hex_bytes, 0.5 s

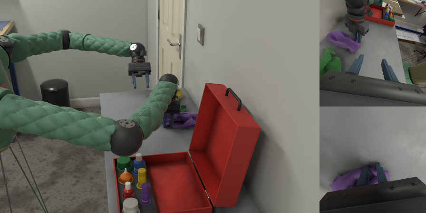R 45 818 1449, 1 100 0, -98 1 18, 20. L -84 691 1618, 14 58 -81, -99 0 -17, 52. Base. Camera 831, 0 45 90, 100 -1 0

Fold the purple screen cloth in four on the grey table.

8007FF8007ED807801EC3800800800800800800873800800800
